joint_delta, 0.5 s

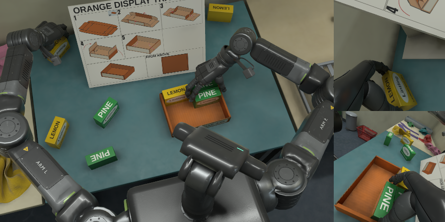R joints 82 53 -74 100 117 -76 -46, 422 -167 842, -23 2 -97, -3 100 2, 96, tips 15 -12 123, 23 106 124, 6 109 125, -10 40 65, -22 40 58. L joints 101 36 -103 49 114 -44 -47, 727 303 839, 19 18 -97, -68 73 0, 85, tips 15 3 124, 24 -97 125, 6 -97 125, -10 -42 56, -22 -42 51. Torso joints 193. Base. Camera -30 90 1939, 36 -9 -93, -24 -97 1

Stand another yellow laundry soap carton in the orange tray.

R522504514507512481522500t500500500i500500500m500498500r500500500l500499502 L543520498536490470524485t501482502i499509501m500509500r500499500l500500500 B500500500
